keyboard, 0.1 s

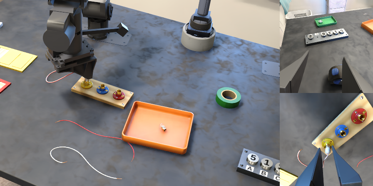R -92 655 821, -1 100 0, 54 1 -84, 25. L 470 600 686, -57 42 -71, -71 19 68, 75. Camera 705, 4 66 75, 100 -6 0

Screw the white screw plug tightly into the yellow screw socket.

R> q13
